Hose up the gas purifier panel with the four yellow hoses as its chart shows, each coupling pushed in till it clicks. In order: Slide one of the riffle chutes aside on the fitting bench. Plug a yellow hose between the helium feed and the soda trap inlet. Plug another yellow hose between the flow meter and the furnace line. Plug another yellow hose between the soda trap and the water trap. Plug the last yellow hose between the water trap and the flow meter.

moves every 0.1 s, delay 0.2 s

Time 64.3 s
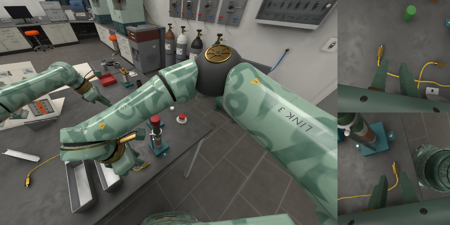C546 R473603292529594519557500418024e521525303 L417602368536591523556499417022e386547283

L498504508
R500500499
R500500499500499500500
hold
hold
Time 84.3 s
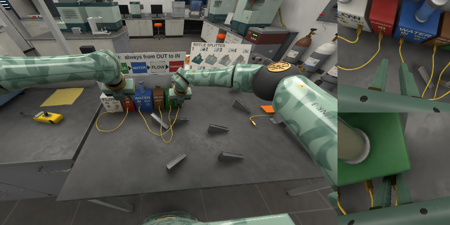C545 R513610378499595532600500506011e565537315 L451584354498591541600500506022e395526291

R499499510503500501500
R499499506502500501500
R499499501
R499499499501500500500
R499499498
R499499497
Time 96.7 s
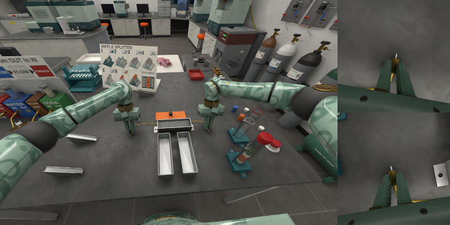C546 R550620342502595470400500495011e594547305 L449622335502595469400500495011e408566293

R498472502 L501472502
R497462503 L502462503
R497456503 L502456504500500501500
R497454503500499500500 L503454503500499501500
R495457502499494500500 L506456502500494500500
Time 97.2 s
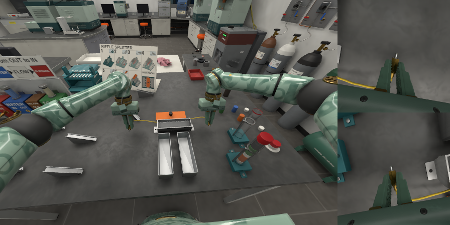C546 R549609343502595470400500495011e594541306 L450611336502595469400500494011e407559295

R493462501499488500500 L508461501500488500500
R491470499500478500500 L511469498499478500500
R490477497500468500500 L515476496499468499500
R489481496500463499500 L517479495500464499500
R489482496499462499500 L517480496500462500500
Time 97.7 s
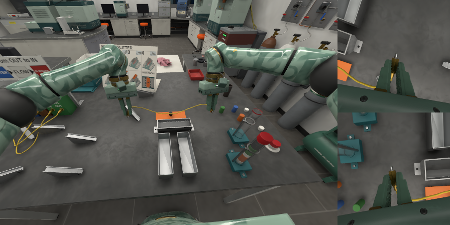C546 R546588343507595471403500475011e590527306 L454589337507595470403499475011e406543297

R491482497499461500500 L515481497500461500500
R493482499500461500500 L512481499500461500500
R495482500500461500500 L508482500500461500500
R497483501499461500500 L505482501500461499500
R498484501499461500500 L504484502500461499500
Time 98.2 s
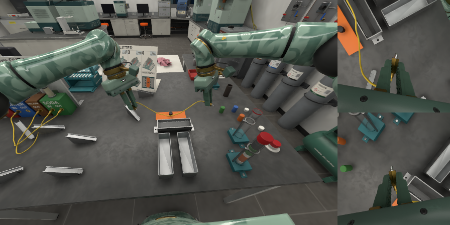C546 R541578342526595484445501416011e583515306 L462578336525595483445500417011e400535294

R498486501499461500500 L503486502500461500500
R500490502499461500500 L500490502500461500500
R501494503500461500500 L498494502500461500500
R501497502500461500500 L497497501500461500500
R502499501499461500500 L495499501500461500500
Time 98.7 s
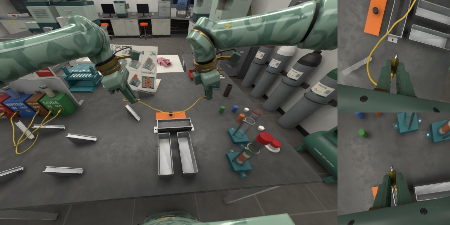C546 R540570343531595505517500402011e584506302 L464570337530595506517501401011e393527288

R502501502499461500500 L495501501500461500500
R501502502500462500500 L495502501500461500500
R501504501500461500500 L494504500500461500500
R501505500499461500500 L494505500500461500500
R500505499499463500500 L495505500500462500500
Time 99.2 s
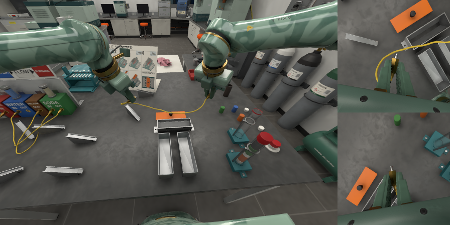C546 R541570344519595525580500440011e593506298 L462570338518595525580501440011e392519285

R500505499500466500500 L495505499500465500500
R500504500500475500500 L495503499500474500500
R500503499499484500500 L497502499500484500500
R499501499500492500500 L498501499500492500500
hold
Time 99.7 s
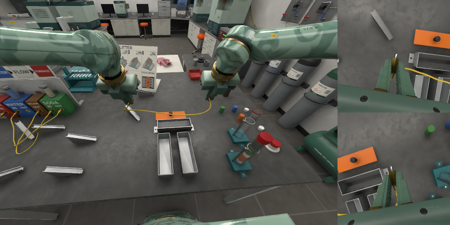C546 R541573345500595532600500501011e603510293 L459573338499595531600501501011e397510286

R501499500500500500500
hold
hold
hold
B500502500
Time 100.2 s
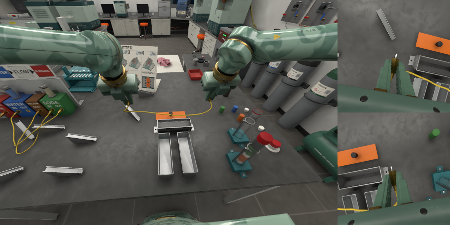C546 R541573345498595531600500508011e605511293 L458574338497595531600501508011e399509286

B500506500
B500510500
R498499499 B500515500
B500519500
B500523500
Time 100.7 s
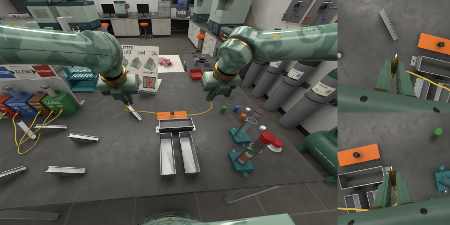C546 R541573345497595531600500508011e605511293 L458574338497595531600501508011e399509286

B500528500
B500532500
B500535500
B500538500
B500542500
